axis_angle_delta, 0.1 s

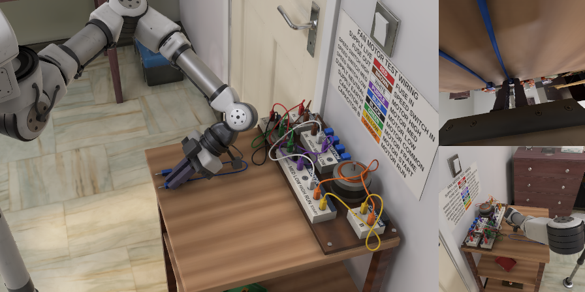R 511 -109 835, -75 18 -64, -23 -97 0, 11. Base. Camera 80 -944 1802, 41 61 -68, 83 -56 -1

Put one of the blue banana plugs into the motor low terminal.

position: 0.0 0.0 -0.2; rotation: -0.16 -0.96 -0.22 0.3; gripper: 0.0
base: 0.0 0.0 0.0
